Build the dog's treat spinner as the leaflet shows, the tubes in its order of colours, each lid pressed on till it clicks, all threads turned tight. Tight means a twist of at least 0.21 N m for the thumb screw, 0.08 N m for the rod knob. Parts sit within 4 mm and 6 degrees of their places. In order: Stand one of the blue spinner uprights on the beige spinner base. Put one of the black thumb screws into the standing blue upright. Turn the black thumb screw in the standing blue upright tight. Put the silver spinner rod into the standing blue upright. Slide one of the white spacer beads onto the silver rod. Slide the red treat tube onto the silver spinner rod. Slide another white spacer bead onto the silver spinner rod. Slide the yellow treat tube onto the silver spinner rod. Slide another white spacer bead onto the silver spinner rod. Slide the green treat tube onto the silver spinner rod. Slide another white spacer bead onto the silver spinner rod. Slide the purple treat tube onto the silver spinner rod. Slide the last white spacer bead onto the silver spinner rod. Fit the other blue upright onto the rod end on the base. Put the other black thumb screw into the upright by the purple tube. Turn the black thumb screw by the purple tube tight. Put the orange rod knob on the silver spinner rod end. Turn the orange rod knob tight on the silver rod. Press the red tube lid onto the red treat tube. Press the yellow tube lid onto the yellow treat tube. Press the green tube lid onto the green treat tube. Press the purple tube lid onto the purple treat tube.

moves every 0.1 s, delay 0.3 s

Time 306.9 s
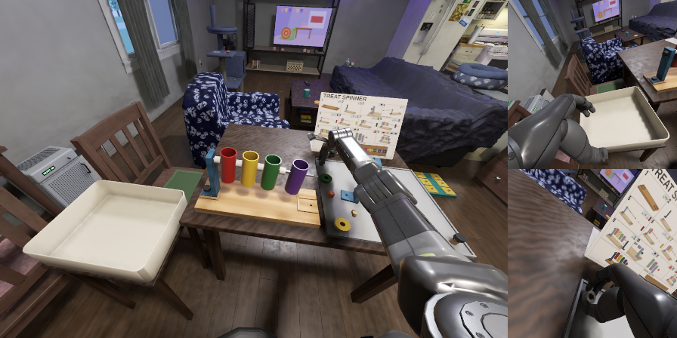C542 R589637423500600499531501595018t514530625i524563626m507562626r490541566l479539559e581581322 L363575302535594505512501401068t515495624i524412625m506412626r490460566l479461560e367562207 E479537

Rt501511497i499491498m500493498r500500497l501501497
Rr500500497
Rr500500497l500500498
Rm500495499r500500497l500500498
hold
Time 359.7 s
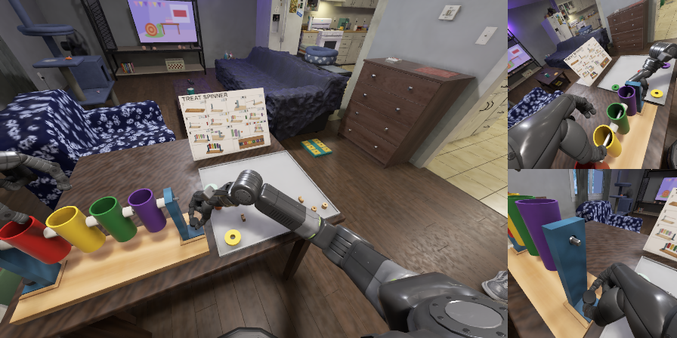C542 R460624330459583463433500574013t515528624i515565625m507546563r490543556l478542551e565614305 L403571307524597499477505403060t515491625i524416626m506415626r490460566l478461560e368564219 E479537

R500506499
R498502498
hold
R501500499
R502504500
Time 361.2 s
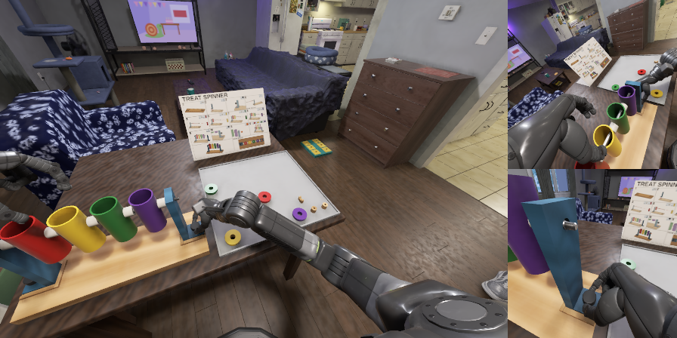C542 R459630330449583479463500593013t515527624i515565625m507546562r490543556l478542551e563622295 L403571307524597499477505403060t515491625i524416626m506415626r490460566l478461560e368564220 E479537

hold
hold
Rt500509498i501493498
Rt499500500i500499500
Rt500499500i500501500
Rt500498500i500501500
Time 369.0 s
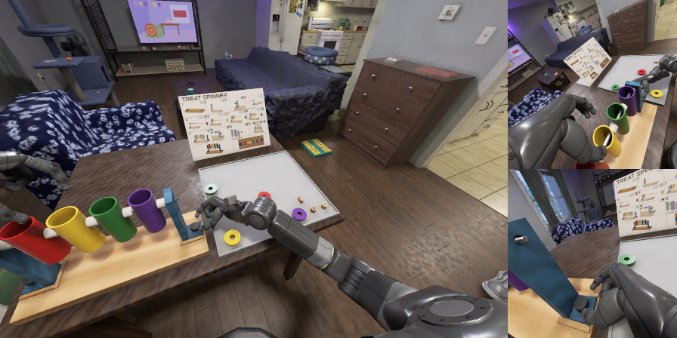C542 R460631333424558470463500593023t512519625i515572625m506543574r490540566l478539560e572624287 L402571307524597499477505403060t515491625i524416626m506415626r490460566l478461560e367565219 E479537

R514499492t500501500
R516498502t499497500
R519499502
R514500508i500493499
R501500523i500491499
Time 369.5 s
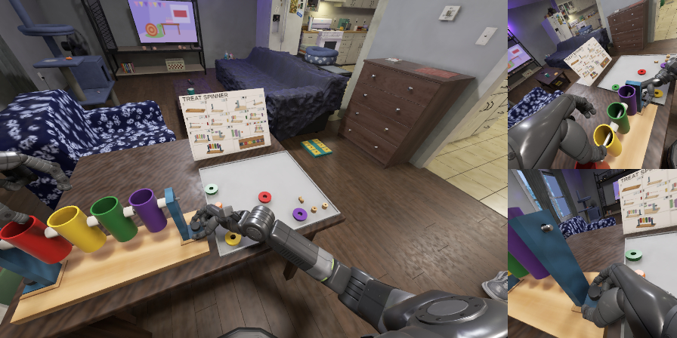C542 R460631326424558470463500593020t516525624i515576626m506543574r490540566l478539560e573627283 L403571307524597499477505403060t515491625i524416626m506415626r490460566l478461560e368565220 E479537

R491499526i500492499
R487499510i500499500
R488500495i500502500
R485500491
R488500487t502505500e491505495
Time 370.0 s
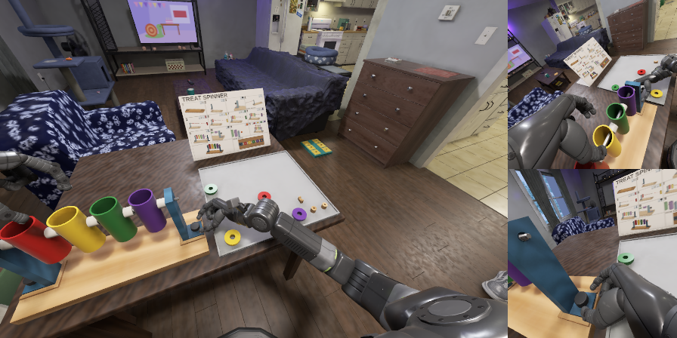C542 R462631334424558470463500593020t516522624i515570625m506543574r490540566l478539560e574624287 L403571307524597499477505403060t515491625i524416626m506415626r490460566l478461560e367564220 E479537

R498500478
R508500479t501506500
R514499491t500501500
R516498502i500499500
R519499502i499495500
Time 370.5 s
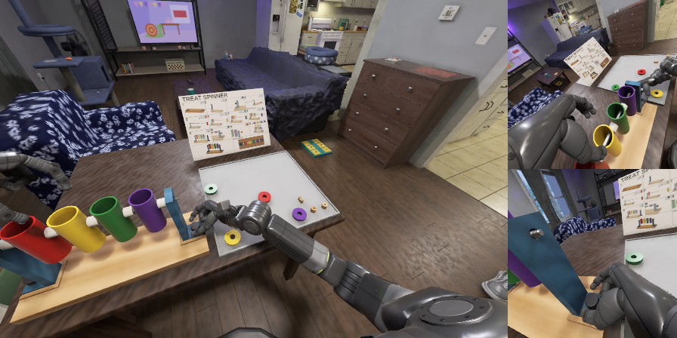C542 R458631329424558470462500593022t515521624i515572625m506543574r490540566l478539560e571626285 L403571307524597499477505403060t515491625i524416626m506415626r490460566l478461560e368564219 E479537

R513499508t500499500i500493500
R502500523i500491499
R491500527i500492499
R488499511i500499500
R487500494i500501500
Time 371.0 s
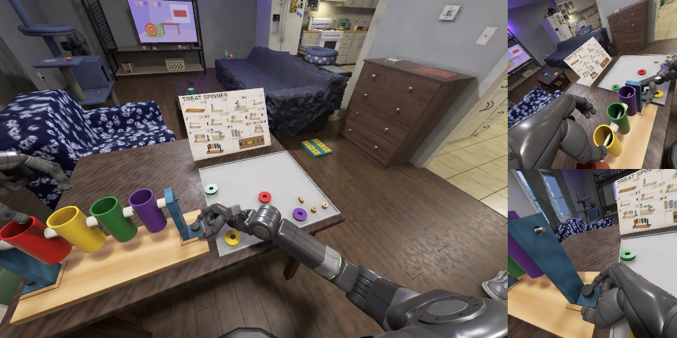C542 R464631328424558470463500593023t515522624i515577626m506543574r490540566l478539560e577625283 L403571307524597499477505403060t515491625i524416626m506415626r490460566l478461560e368564219 E479537

R485500490t501503500i500502500
R487500486t502505500
R498500479
R509499479t502506500
R515499492t501501500
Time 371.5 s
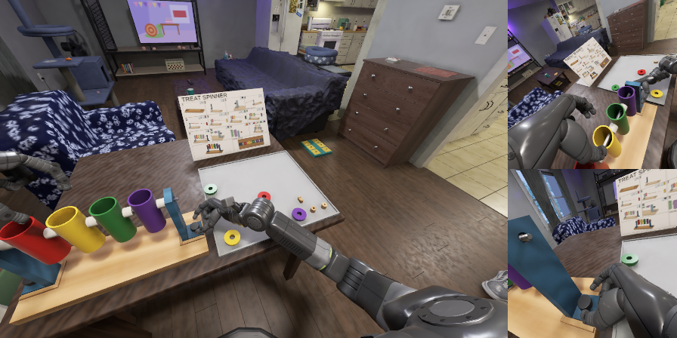C542 R458631332424558469462500593026t514517624i515572625m506543574r490540566l478539560e571625288 L402571307524597499477505403060t515491625i524416626m506415626r490460566l478461560e367565220 E479537

R516498502t500499500
R518499502i500494500
R513499507i500493500
R501500523i500491499
R491500527i500492499
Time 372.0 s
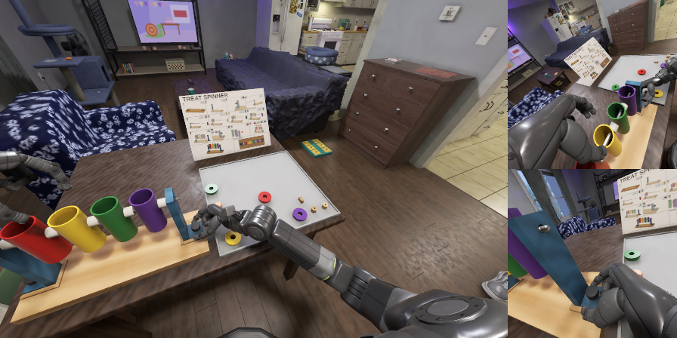C542 R461631327424558470463500593023t516522624i515578626m506543574r490540566l478539560e574626283 L403571307524597499477505403060t515491625i524416626m506415626r490460566l478461560e368564220 E479537

R488499511i500499500
R488500494i500501500
R485500490i500502500
R487500487t502505500
R498500478
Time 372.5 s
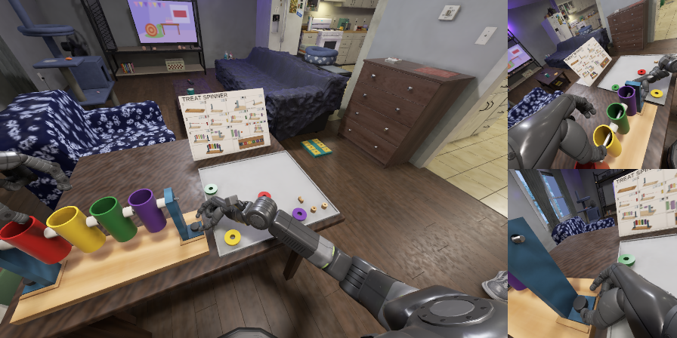C542 R461631334424558470463500593023t514518624i515570625m506543574r490540566l478539560e573624288 L403571307524597499477505403060t515491625i524416626m506415626r490460566l478461560e367564219 E479537

R509499479t502506500
R515499492t500501500
R516498502t500499500
R518499502i500495499e518493502
R513500507i500493499
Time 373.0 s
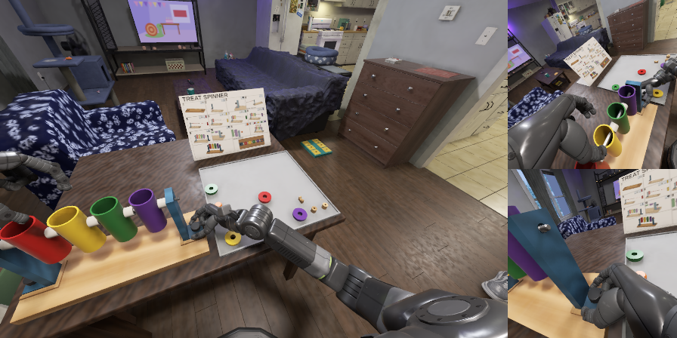C542 R459631326424558470463500593021t515522624i515573625m506543574r490540566l478539560e572627283 L403571307524597499477505403060t515491625i524416626m506415626r490460566l478461560e368564219 E479537

R501500523i500491499
R494499529i500493499
R495499520i500499500
R499500506i500502500
hold
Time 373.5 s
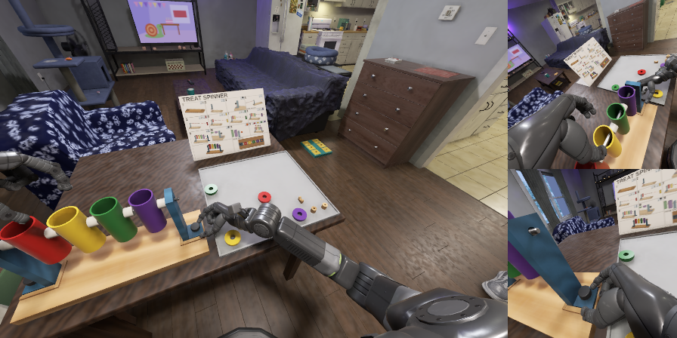C542 R463631331424558470463500593021t515521624i515572625m506543574r490540566l478539560e576624286 L403571307524597499477505403060t515491625i524416626m506415626r490460566l478461560e367565220 E479537

Rt500504499
R500499499
R496499494
R491499489t500504500
R486500488
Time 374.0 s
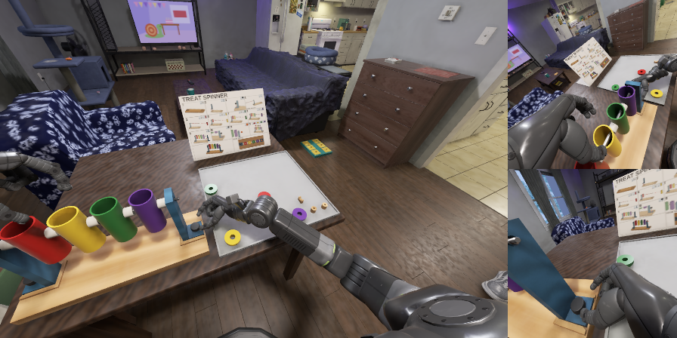C542 R462631336424558470463500593024t515519625i515572625m506543574r490540566l478539560e574623289 L402571307524597499477505403060t515491625i524416626m506415626r490460566l478461560e367565220 E479537

R484500489
R491500483t504506500
R503500477t504508500
R512500484t502504500
R515499498t500499500
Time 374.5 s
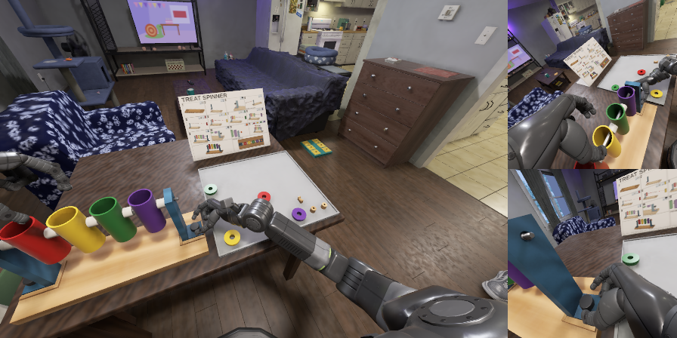C542 R458631332424558469462500593025t513518624i515572625m506543574r490540566l478539560e570625288 L402571307524597499477505403060t515491625i524416626m506415626r490460566l478461560e367565220 E479537

R517499503t499497500i500496500
R517499503i500493500
R508499515i500492500
R496500528i500490499
R489499520i500495499
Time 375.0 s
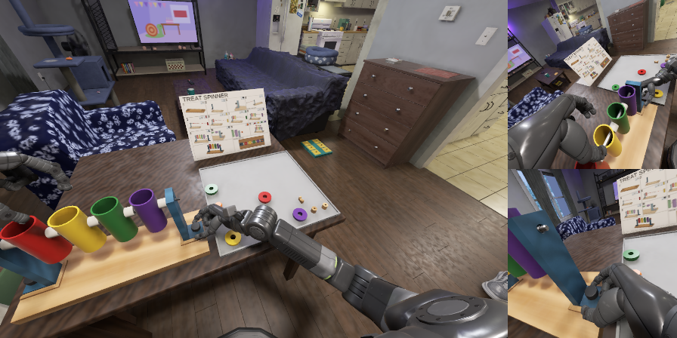C542 R462631327424558470463500593023t516523624i515578626m506543574r490540566l478539560e575626283 L403571307524597499477505403060t515491625i524416626m506415626r490460566l478461560e368565220 E479537

R487500501i500501500
R486499491
R485500490
R493500484t502505500
R504500477t502506500
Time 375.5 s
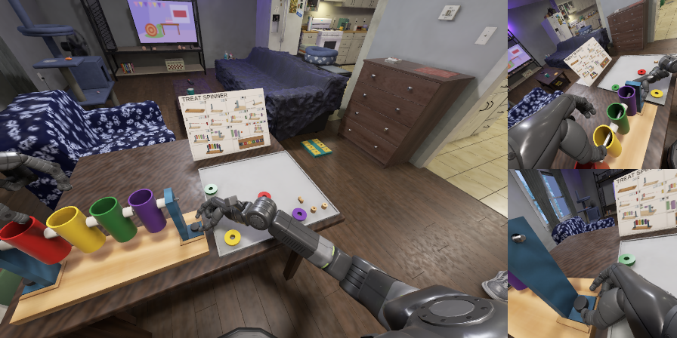C542 R461631334424558469462500593023t513518624i515570625m506543574r490540566l478539560e573624288 L402571307524597499477505403060t515491625i524416626m506415626r490460566l478461560e367564219 E479537

R512499484
R515498497t500501500
R517499503t500499500
R518499503i500494499
R508500515i500492499
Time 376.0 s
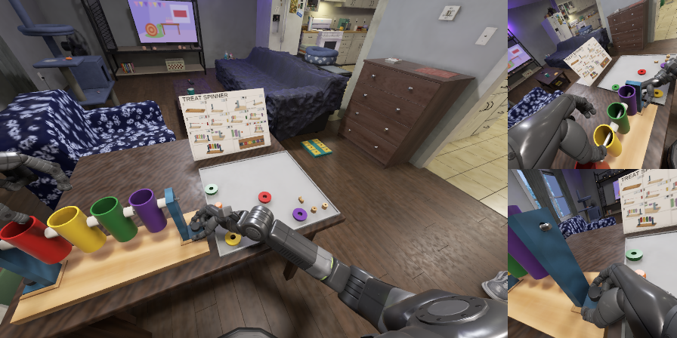C542 R459631326424558470463500593022t515522625i515575626m506543574r490540566l478539560e573627283 L403571307524597499477505403060t515491625i524416626m506415626r490460566l478461560e368565219 E479537

R496500528i500491499
R489499521
R488499502i499500500
R486499490i500502500
R484500489t502504500
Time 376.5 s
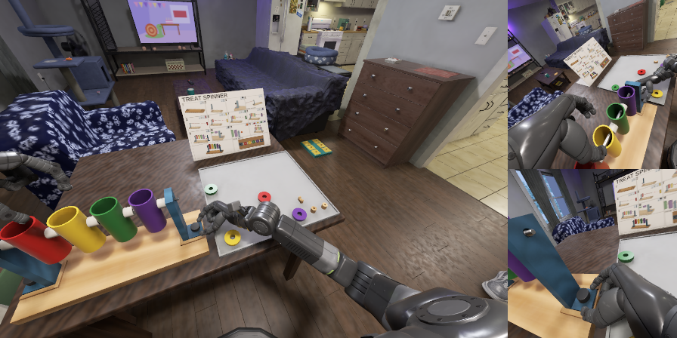C542 R463631332424558470463500593021t515522625i515571625m506543574r490540566l478539560e575624287 L403571307524597499477505403060t515491625i524416626m506415626r490460566l478461560e367565220 E479537

R492500483i500501500e496506492
R505499477t502506499
R514499484
R516498498t500501500
R517500504t500499500
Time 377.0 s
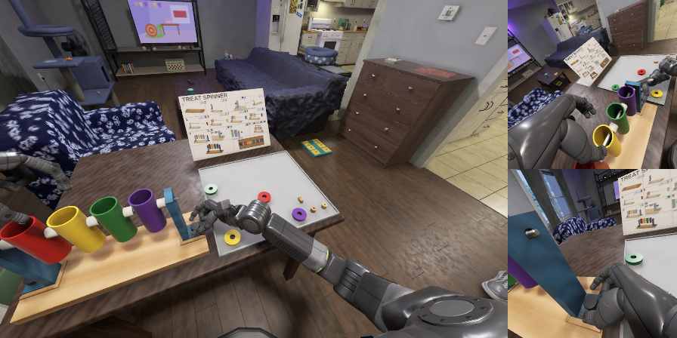C542 R457631330424558470462500593023t515520625i515572625m506543574r490540566l478539560e570625287 L403571307524597499477505403060t515491625i524416626m506415626r490460566l478461560e368565220 E479537

R517500503i500493499
R507500515i500491499
R496499528i500490499
R489499521i500495499
R488499501i500501500
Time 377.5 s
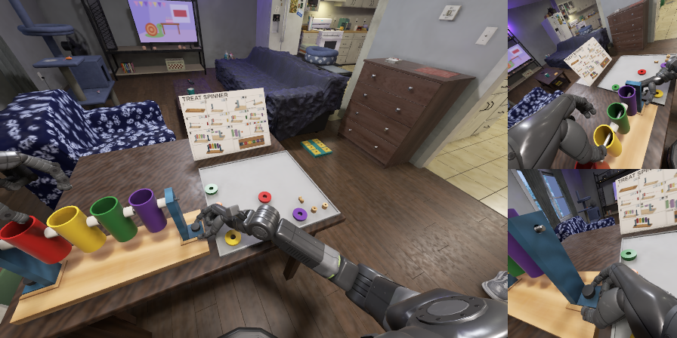C542 R464631327424558470463500593023t515522624i515578626m506543574r490540566l478539560e577625284 L403571307524597499477505403060t515491625i524416626m506415626r490460566l478461560e368564219 E479537

R486499491t500501500
R484500489
R492500483t502505500
R504500477t502507500i500501500
R513499484t501503500
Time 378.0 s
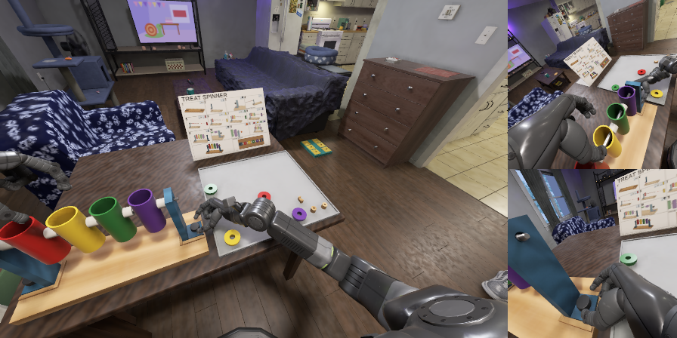C542 R459631333424558469462500593025t513517624i515571625m506543574r490540566l478539560e572624288 L402571307524597499477505403060t515491625i524416626m506415626r490460566l478461560e367564219 E479537

R516498498
R517499503t500499500
R517499503i500493499
R508500515t500499500i500491499
R497500529i500490499
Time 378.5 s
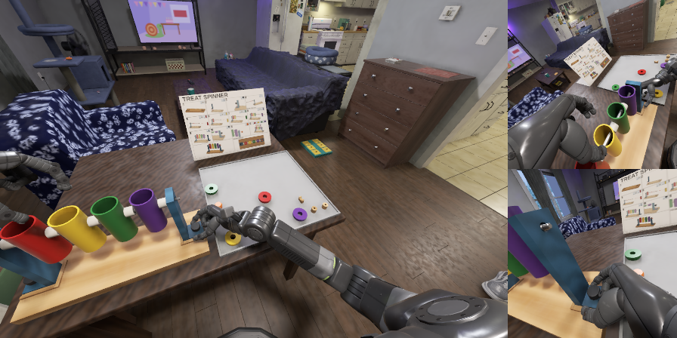C542 R460631326424558470463500593023t515523624i515578626m506543574r490540566l478539560e574626284 L403571307524597499477505403060t515491625i524416626m506415626r490460566l478461560e368564220 E479537

R493499527i500496500
Ri500501500
hold
R501499500
Rt500504500
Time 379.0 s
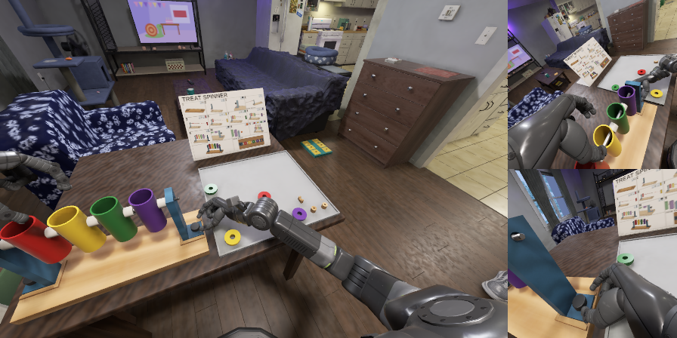C542 R462632335424558470463500593021t515521624i515570625m506543574r490540566l478539560e575623289 L403571307524597499477505403060t515491625i524416626m506415626r490460566l478461560e367564219 E479537

R498499497
R494499491t501504500
R489499488t501504500
R484500489t503504500
R486500486t504505500
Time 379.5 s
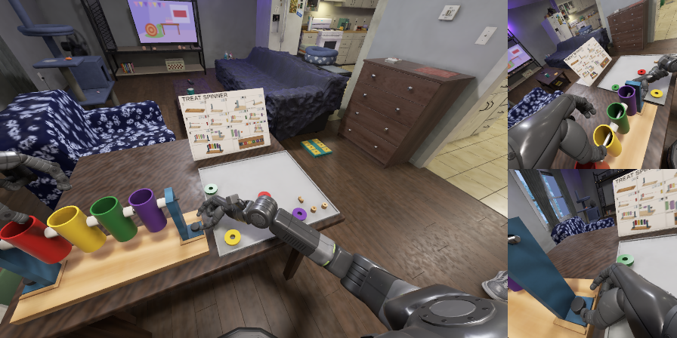C542 R462631335424558470463500593023t514519625i515572625m506543574r490540566l478539560e574623289 L403571307524597499477505403060t515491625i524416626m506415626r490460566l478461560e367564219 E479537

R495500477t505507499
R506499479t504507499
R514499492t501500500
R517499502t499497500
R519500502
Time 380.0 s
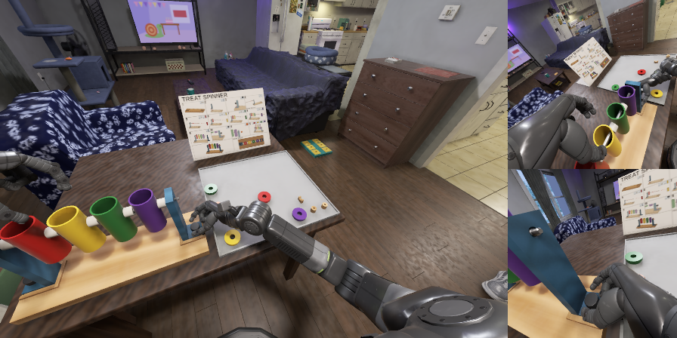C542 R458631329424558470463500593020t515523624i515572625m506543574r490540566l478539560e571626286 L403571307524597499477505403060t515491625i524416626m506415626r490460566l478461560e368564219 E479537

R513500508t499498500i499493499
R502500523i499491499
R492499526i500492500e489492521
R488499511i500499500
R487499495i500501500
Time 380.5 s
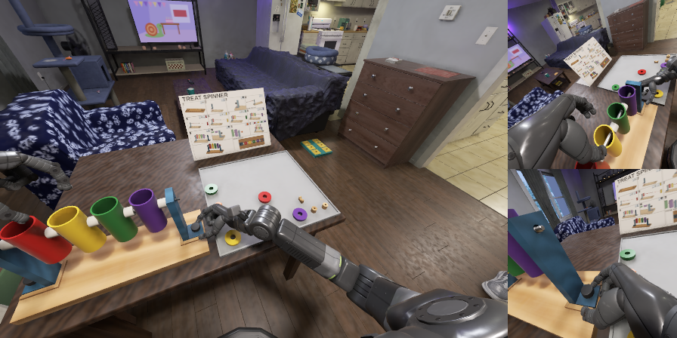C542 R464631328424558470463500593023t515522624i515576625m506543574r490540566l478539560e577625284 L403571307524597499477505403060t515491625i524416626m506415626r490460566l478461560e368564219 E479537

R485499490i500502500
R487500485t504503500
R496500477t505505500
R507499479t504506500
R514499492t501501500
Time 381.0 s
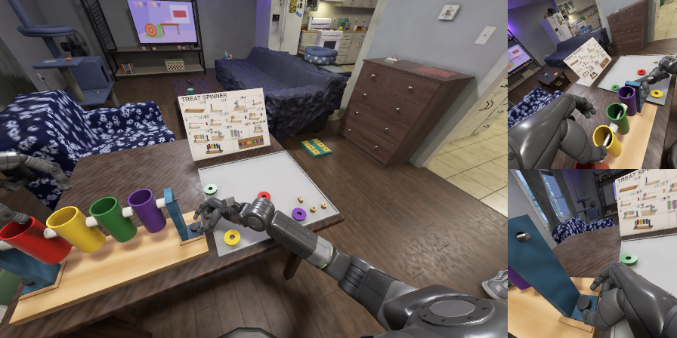C542 R459631333425558469462500593025t511517624i515571625m506543574r490540566l478539560e572624289 L402571307524597499477505403060t515491625i524416626m506415626r490460566l478461560e367565219 E479537

R517499502t499499500
R519500502
R513500508i500493499
R501500523i500491499
R492499526i500492499
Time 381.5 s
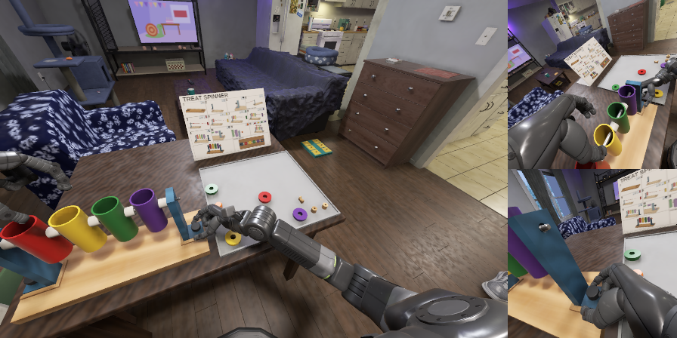C542 R461631327424558470463500593023t516522624i515578626m506543574r490540566l478539560e575625284 L403571307524597499477505403060t515491625i524416626m506415626r490460566l478461560e368564220 E479537

R488499511i500499500
R488499495i500501500
R485499491t501503500
R487500486t504504501
R496500477t506506501
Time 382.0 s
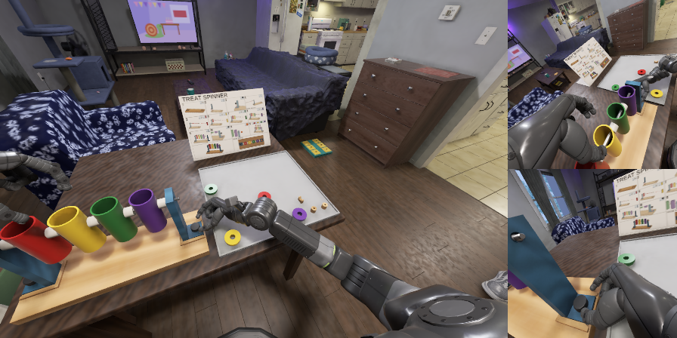C542 R461632334424558470463500593023t514519624i515570625m506543574r490540566l478539560e574623289 L403571307524597499477505403060t515491625i524416626m506415626r490460566l478461560e367564219 E479537

R507499478i500501500
R514499491t501501500
R516499502t499499499
R519499502t499499500i500495500
R514499508t499499500i499493500
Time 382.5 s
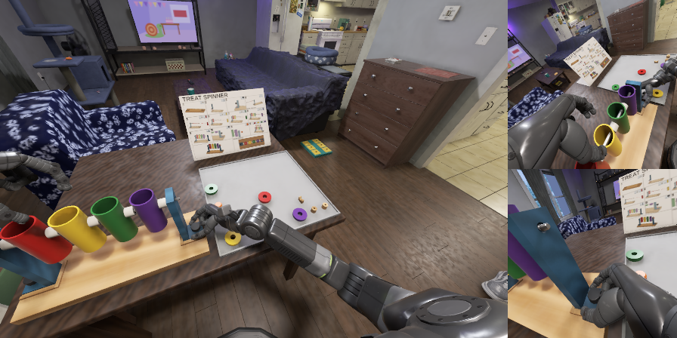C542 R459632326424558470463500593021t516522625i515573625m506543574r490540566l478539560e573626284 L403571307524597499477505403060t515491625i524416626m506415626r490460566l478461560e368565219 E479537

R502500524i499491499
R493500529500496500500i500491499
R492500517499488500500i500498500
R495499502500482500500i500501500
R497499496500480500500i500502500
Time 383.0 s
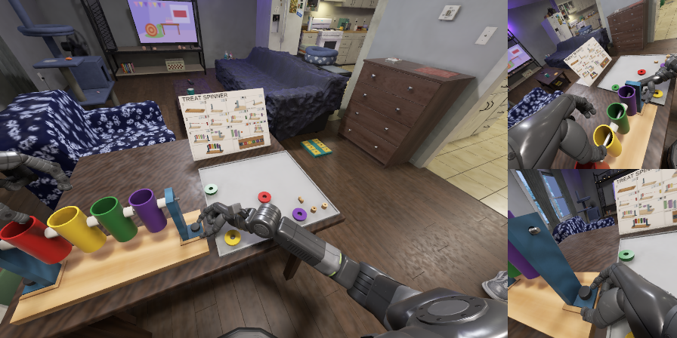C542 R463632331424558470463500593021t515521625i515573626m506543574r490540566l478539560e577624286 L403571307524597499477505403060t515491625i524416626m506415626r490460566l478461560e367564220 E479537

R497499495500479500500
R496499494500479500500t500501500i500501500
R496499494500479500500
R496499493500479500500
R497498495500483501500
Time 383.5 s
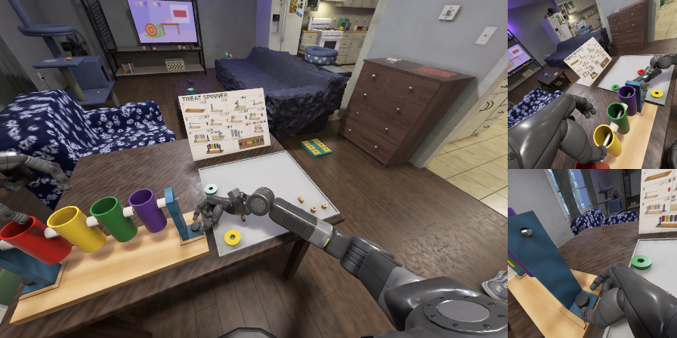C542 R461632333436558450439501579021t515521625i515572625m506543574r490540566l478539560e575615300 L403571307524597499477505403060t515491625i524416626m506415626r490460566l478461560e367564219 E479537

R499498497500491501500
hold
hold
hold
hold
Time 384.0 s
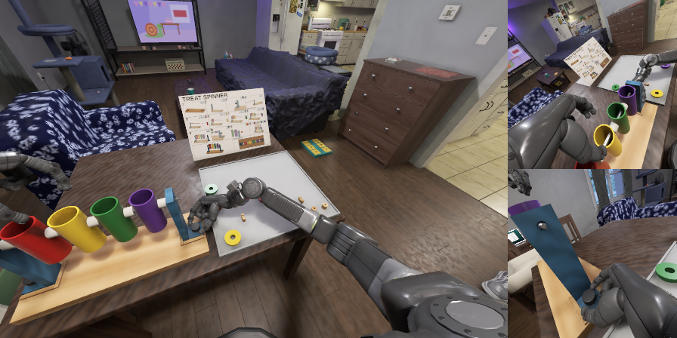C542 R459632330453557433418500558021t515522625i515572625m506543574r490540566l478539560e567612306 L403571307524597499477505403060t515491625i524416626m506415626r490460566l478461560e368564219 E479537

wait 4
R500498500t500503500i500498500
Rt500509500i500492500
Rt500503500i500496500
Rt501512497i501489497m500500499r500500499l501501499
Rt502525491i503477492m500500497r500500497l501500497
Rt504539482i506465483l501500497
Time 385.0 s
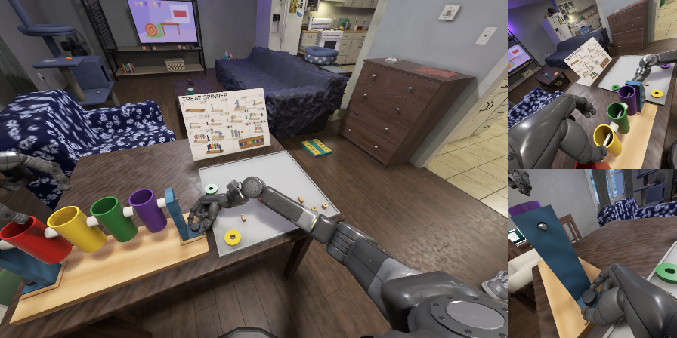C542 R459632330453558433418500558017t515525625i515570625m506543574r490540566l478539560e567612306 L403571307524597499477505403060t515491625i524416626m506415626r490460566l478461560e368564219 E479537

R501499500500501500500t505539481i507464482m500500497r500500497l501500497
R502500500500508500500t505540481i507463481m500500497r500500497l501500497
R503500499500515500500m500500497
R503500498500520500500m500500497r500500497l500500498
R503500498500521500500m500500497r500501497l500500498
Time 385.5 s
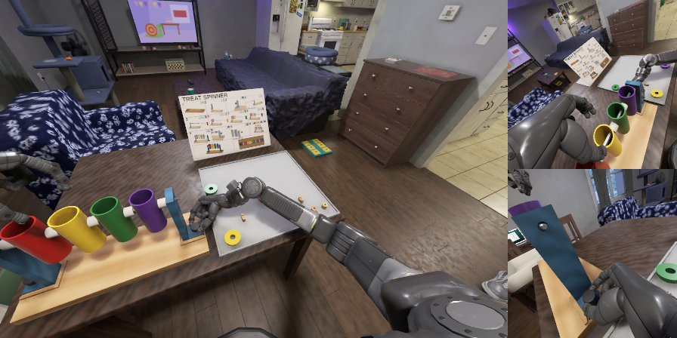C542 R459632330453558433418500558010t515529624i516565624m506543571r490540563l479539557e567612306 L403571307524597499477505403060t515491625i524416626m506415626r490460566l478461560e368564219 E479537

R503500498501521500500
R503500498501521500500m500500497r500501498l500501498
R502500498500521500500
R502499498500520501500
R502499499500514501500t506538481i506461480m500501498r500501499l500501499
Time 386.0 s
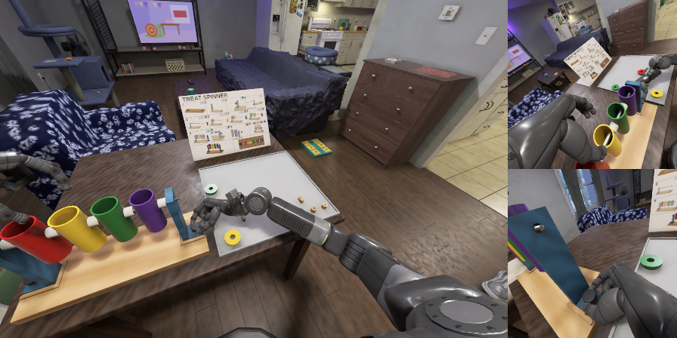C542 R459632330436558450439501579010t515530624i516566625m506543567r490540558l479539553e575615300 L403571307524597499477505403060t515491625i524416626m506415626r490460566l478461560e367565220 E479537

Re499506490
R501500501501503500500
Rt508537482i507460479m500501499r499501499l500501500
hold
hold
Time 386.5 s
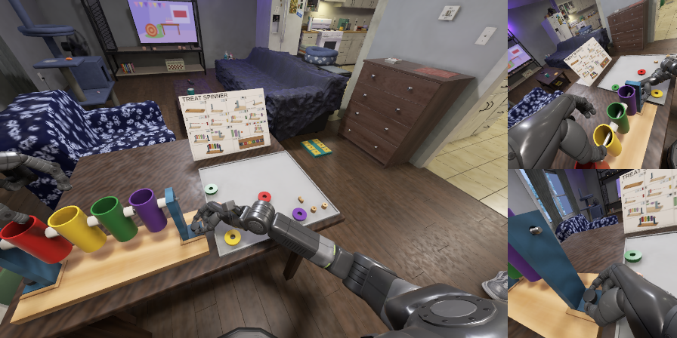C542 R460632329425557467460501592010t513531623i516567625m506544563r490541557l478541551e576622290 L403571307524597499477505403060t515491625i524416626m506415626r490460566l478461560e368565220 E479537

R501500500500508500500
R501500499500516500500
R501500498500521500500
R502500498501521500500
R502500500501514500500
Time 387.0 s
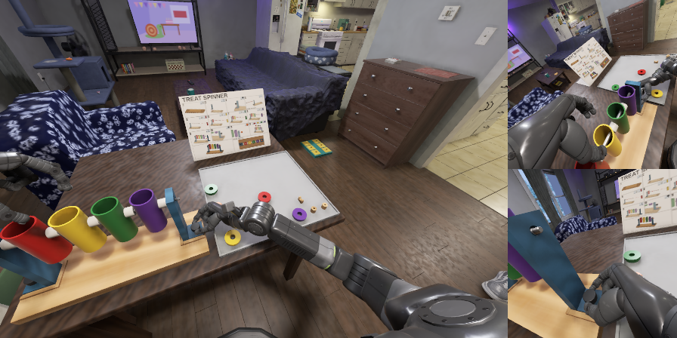C542 R460632329424558470463500593010t513531623i515567625m506545562r490542556l478542551e575623289 L402571307524597499477505403060t515491625i524416626m506415626r490460566l478461560e367565220 E479537

Rt510536483r500501500
hold
hold
Rt505520493i503478492
Rt499500500i500501500r500499500
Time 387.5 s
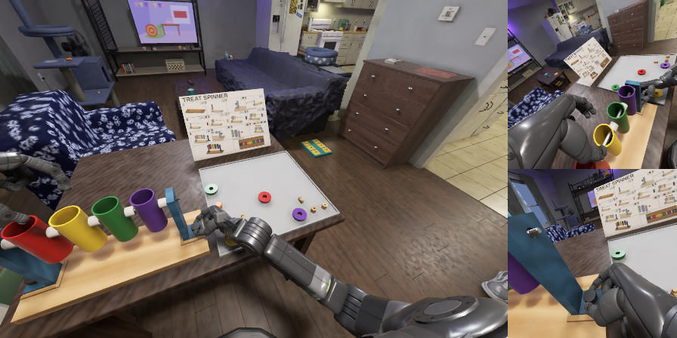C541 R460632329419558489487500599010t513531623i515567625m506545562r490542556l478542551e568631275 L403571307524597499477505403060t515491625i524416626m506415626r490460566l478461560e368565220 E479537

Rt500499500
Rt500499500i500502500
R500500500500501500500t500500499i500502500
R500500500t500499499i500503500
Rt501494500i500504500m500499504r500500503l501498502
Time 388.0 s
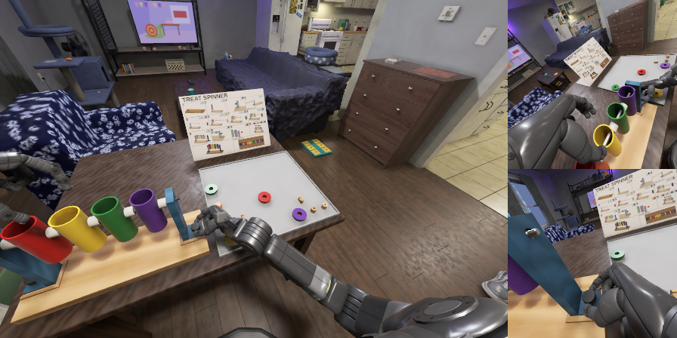C541 R460632330419558490487500599014t513528624i515568625m506545562r490542556l478542551e568631274 L403571307524597499477505403060t515491625i524416626m506415626r490460566l478461560e368565220 E479537

Rt502493501i500502500m500498507r500499504l500499502
Rm500499508r500497504l501498505
Rt501498501m500500507r500499506
Rm500500505l500499503
Rt500501500m500500502l500500502
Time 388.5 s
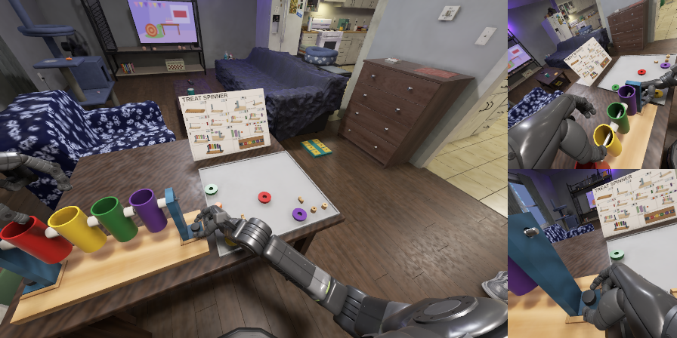C542 R460632329419558490488500599021t514521624i515572625m506543568r490541559l478540553e567631274 L403571307524597499477505403060t515491625i524416626m506415626r490460566l478461560e368565220 E479537

Rm500500502r500500502l500500502
R502498500t500497500i499503500
R509493501501498497500i499504500l501500502
R518486502503496493500
R527478504505494488500i500502500
R531474505506492486500e525478536
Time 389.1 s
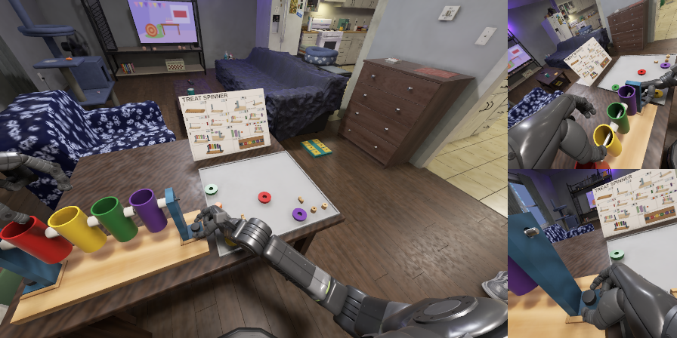C542 R460632329419558490488500599023t515520624i515573625m506543574r490540565l478539558e567631274 L403571307524597499477505403060t515491625i524416626m506415626r490460566l478461560e368565220 E479537

R530475507506491485500e523475539
R526479508506491484500e518474537
R519485511507491484500
R512490514507491484500
R506496516506491484500
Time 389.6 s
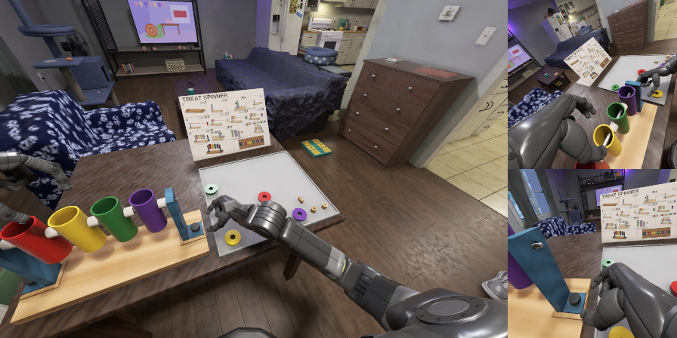C542 R472623331433573488477496597027t515518624i515576625m506543574r490540566l479539560e577623287 L403571307524597499477505403060t515491625i524416626m506415626r490460566l478461560e367565220 E479537

R501499517506491484500
R497502519506492484500
R494504520507492484500
R491507521507491484500
R490509522507491485500
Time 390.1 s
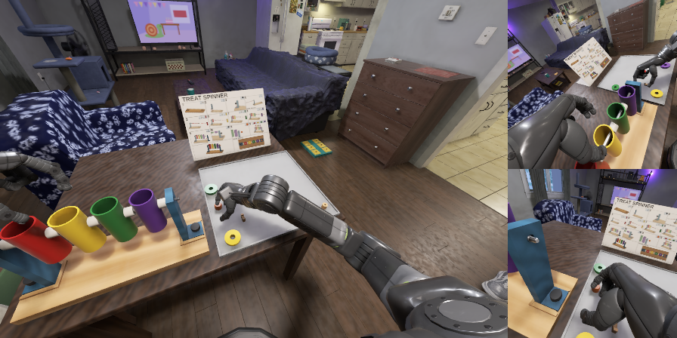C542 R478620338457590488461494592027t515518624i515576625m506543574r490540566l479539560e577613301 L403571307524597499477505403060t515491625i524416626m506415626r490460566l478461560e367564219 E479537

R489509522506491485500
R489509521506492485500
R491507518506493487500
R494506514505495490500
R497503508503497494500
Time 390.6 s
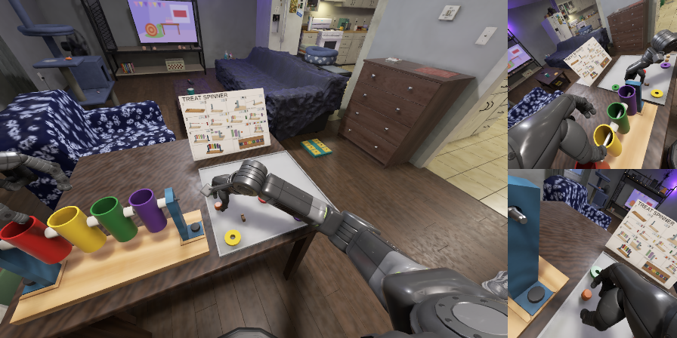C542 R475624349484599494447496585027t515518624i515576625m506543574r490540566l479539560e567606312 L403571307524597499477505403060t515491625i524416626m506415626r490460566l478461560e368564219 E479537

hold
hold
hold
Rt500499500i500501500
Rt500493501i501509501m499501511
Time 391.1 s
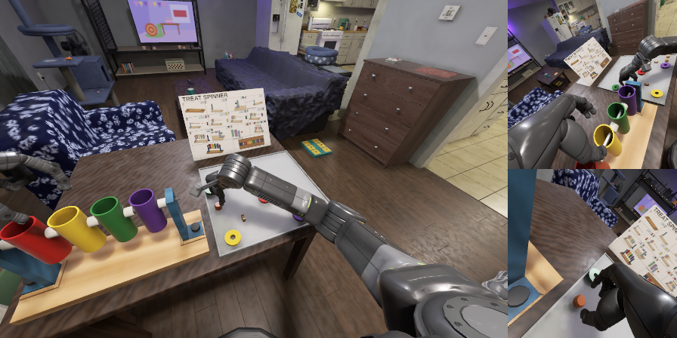C542 R472627355500600500440500580027t515518624i515576625m506543574r490540566l479539560e560602316 L403571307524597499477505403060t515491625i524416626m506415626r490460566l478461560e368564219 E479537

Rt500482501i504519501m499513533
Rt501475500i505521500m498544547
Rt501478498i507518498m500557537
Ri505511498m501543516
Rm502524502
Rm501510499
